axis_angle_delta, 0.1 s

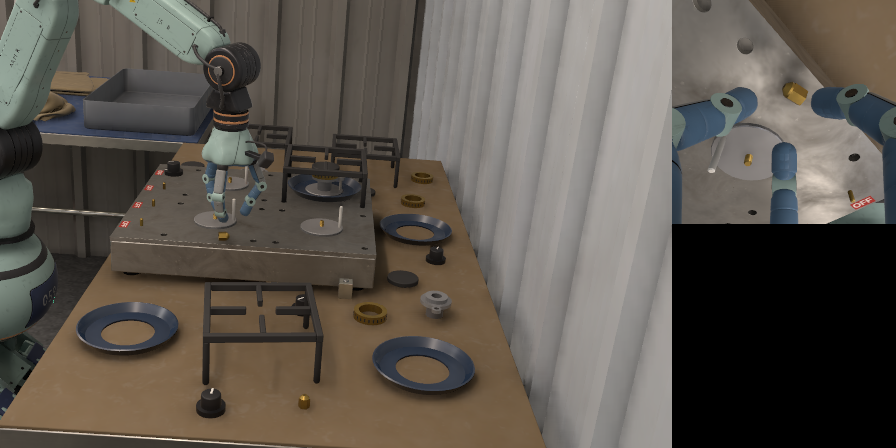R 420 -143 138, 0 1 -100, -95 -32 0, 39, tips 0 -28 147, 24 14 146, -24 14 146. Base. Camera 593 -1475 659, 1 93 -37, 100 2 7

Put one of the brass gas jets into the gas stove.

position: 0.0 -0.1 0.1; rotation: 0.00 0.00 -1.00 1.8; gripper: 3.9; thumb: 0.0 0.0 -0.1; index: 0.0 0.0 0.0; middle: 0.0 0.0 0.0
